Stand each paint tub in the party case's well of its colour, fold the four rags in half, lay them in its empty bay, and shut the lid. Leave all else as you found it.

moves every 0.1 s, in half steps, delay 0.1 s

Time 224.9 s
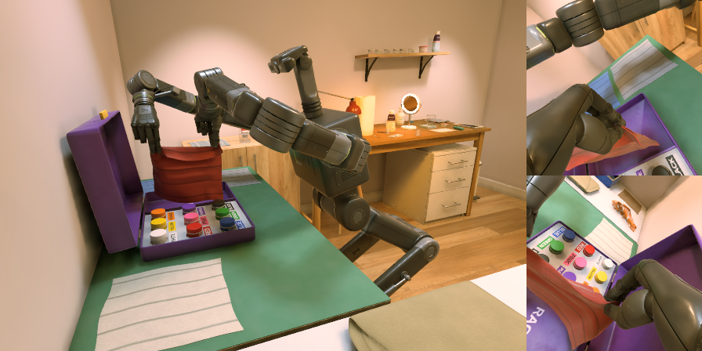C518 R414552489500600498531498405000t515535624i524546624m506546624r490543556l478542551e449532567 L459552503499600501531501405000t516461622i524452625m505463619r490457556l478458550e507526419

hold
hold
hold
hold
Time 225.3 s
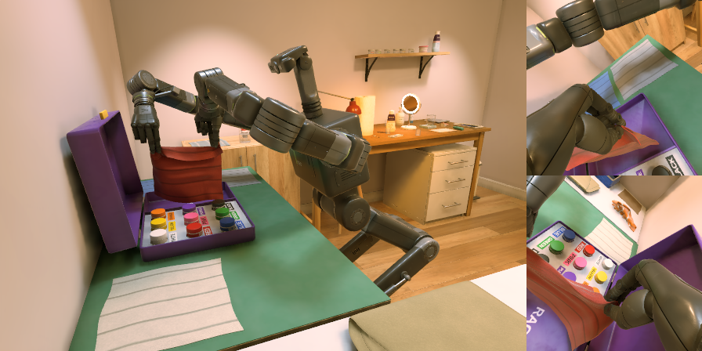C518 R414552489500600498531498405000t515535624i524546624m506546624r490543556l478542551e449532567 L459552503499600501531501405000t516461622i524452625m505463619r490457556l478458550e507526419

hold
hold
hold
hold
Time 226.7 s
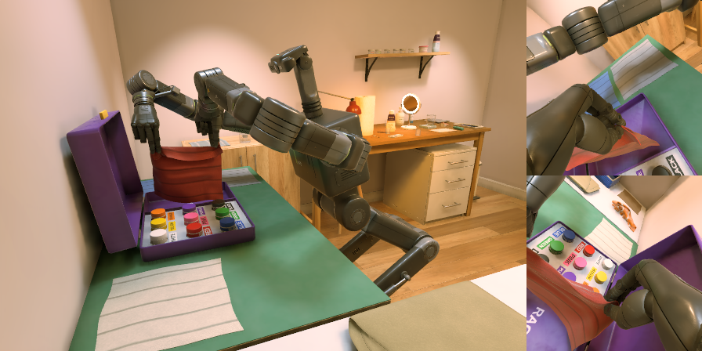C518 R414552489500600498531498405000t515535624i524546624m506546624r490543556l478542551e448539564 L459552503499600501531501405000t516461622i524452625m505463619r490457556l478458550e507526419

Re499528473
Re500530472
Re503526468
Re505524468
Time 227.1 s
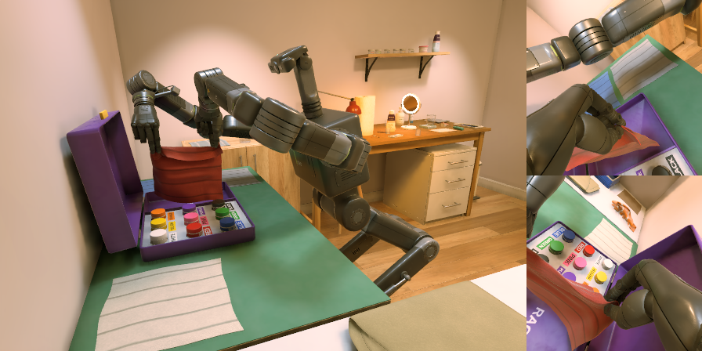C518 R414552489500600498531498405000t515535624i524546624m506546624r490543556l478542551e447545559 L459552503499600501531501405000t516461622i524452625m505463619r490457556l478458550e507526419

Re507522467
Re507520467
Re508518465
Re511514465
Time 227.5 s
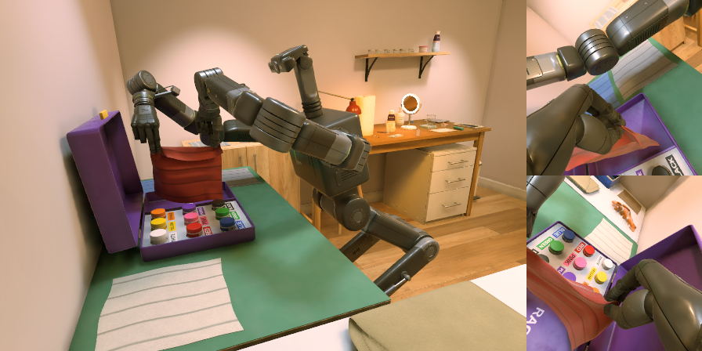C518 R414552489500600498531498405000t515535624i524546624m506546624r490543556l478542551e449550552 L459552503499600501531501405000t516461622i524452625m505463619r490457556l478458550e507526419

Re511512465
R503498503502496501500
R503502503502492501500
R502502501502488501500
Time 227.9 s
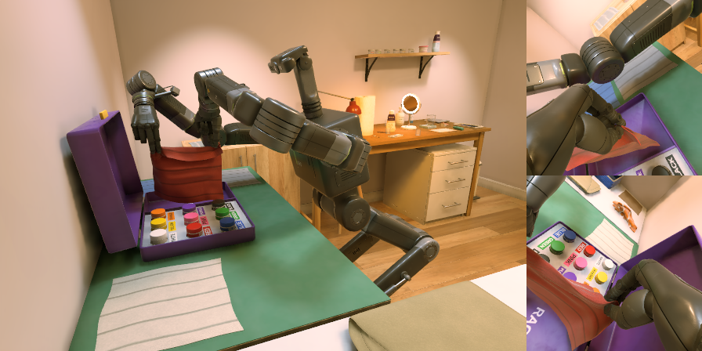C518 R414552489500600499533499406000t515535624i524546624m506546624r490543556l478542551e450551548 L459552503499600501531501405000t516461622i524452625m505463619r490457556l478458550e507526419

R503504500500486500500
R503506500500484500500
R503508500500484500500t505537482
R503506500499484502500
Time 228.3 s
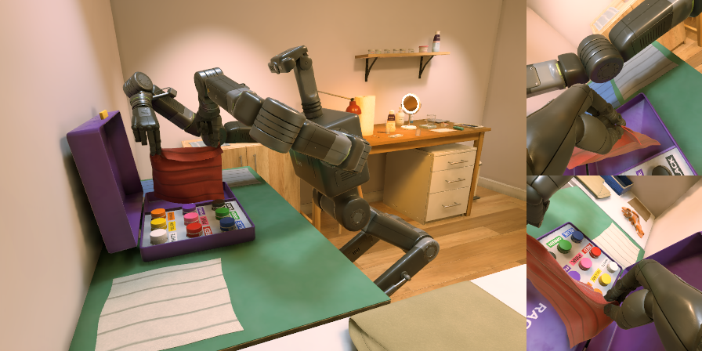C518 R414554489501600499543499410000t515535624i524546624m506546624r490543556l478542551e451549547 L459552503499600501531501405000t516461622i524452625m505463619r490457556l478458550e507526419

R503506500499484502500
R504506501500482500500
R504506501500482500500
R503506500500484500500
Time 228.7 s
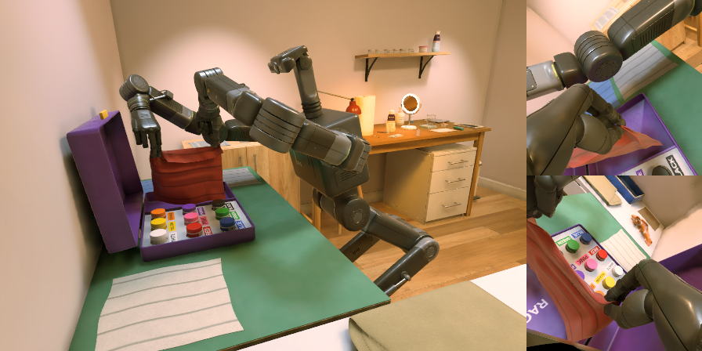C518 R414556488500600499554499416000t515535624i524546624m506546624r490543556l478542551e452545545 L459552503499600501531501405000t516461622i524452625m505463619r490457556l478458550e507526419

R503506500500484500500
R503506500500482500500
R504506501500482500500
R507506501500486503500
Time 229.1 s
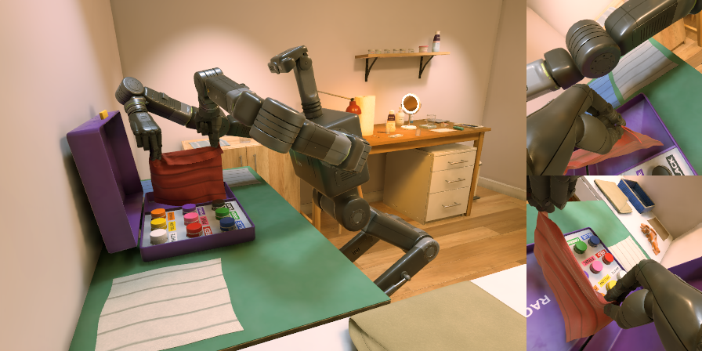C518 R414557488501600499564498423000t515535624i524546624m506546624r490543556l478542551e456536542 L459552503499600501531501405000t515461622i524452625m505463619r490457556l478458550e507526419

R510506503500490503500e518466484
R506504505499494502500e513476490
hold
R503502505
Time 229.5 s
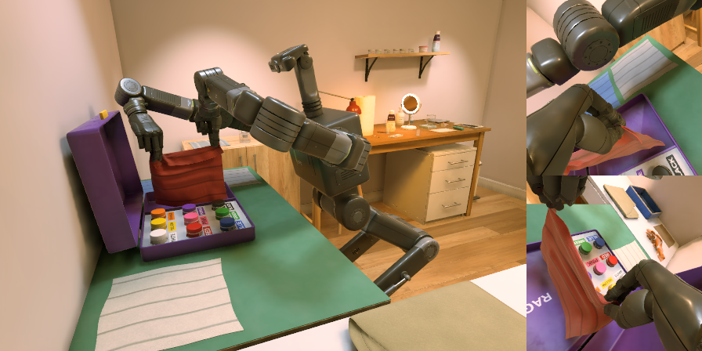C518 R415558488500600499568499427000t515535624i524546624m506546624r490543556l478542551e459531540 L459552503499600501531501405000t515461622i524452625m505463619r490457556l478458550e507526419

hold
hold
hold
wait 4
R506500499500504500500 L503498500
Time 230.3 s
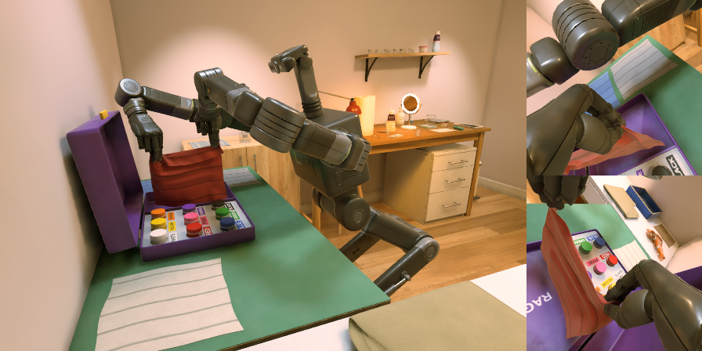C518 R414558488500600499568499427000t515535624i524546624m506546624r490543556l478542551e459531540 L459552503499600501531501405000t515461622i524452625m505463619r490457556l478458550e507526419

R506500492500508500500e495512496 L503500500
R507500485500512500500e477546509 L503502497
R510504485500514500500e466576519 L504502495
R511506486500516500500e473568517 L502504494
